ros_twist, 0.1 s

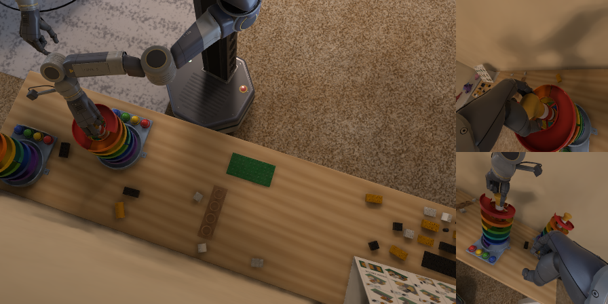R 430 -336 1090, 2 27 -96, 97 23 8, 23, tips 15 21 124, 15 73 125, 6 44 74, -10 40 66, -22 39 60. L 593 -74 1062, 0 0 -100, -56 -83 0, 47, tips 15 -16 124, 24 -78 125, 6 -78 125, -10 -40 66, -22 -39 59. Base. Camera 674 507 2250, -19 -11 -98, -49 87 0

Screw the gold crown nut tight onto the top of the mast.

right_twist: {linear: {x: 0.000, y: 0.003, z: 0.001}, angular: {x: 0.00, y: 0.00, z: 0.00}}
right_gripper: {position: 0.022}
right_thumb: {thumb_x: 0.000, thumb_y: 0.000, thumb_z: 0.000}
right_index: {index_x: 0.000, index_y: 0.000, index_z: 0.000}
right_middle: {middle_x: 0.000, middle_y: 0.000, middle_z: 0.000}
right_ring: {ring_x: 0.000, ring_y: 0.000, ring_z: 0.000}
right_little: {little_x: 0.000, little_y: 0.000, little_z: 0.000}
left_twist: {linear: {x: 0.000, y: 0.000, z: 0.000}, angular: {x: 0.00, y: 0.00, z: 0.00}}
left_gripper: {position: 0.046}
left_thumb: {thumb_x: 0.000, thumb_y: 0.000, thumb_z: 0.000}
left_index: {index_x: 0.000, index_y: 0.000, index_z: 0.000}
left_middle: {middle_x: 0.000, middle_y: 0.000, middle_z: 0.000}
left_ring: {ring_x: 0.000, ring_y: 0.000, ring_z: 0.000}
left_little: {little_x: 0.000, little_y: 0.000, little_z: 0.000}
cmd_vel: {linear: {x: 0.000, y: 0.000}, angular: {z: 0.00}}
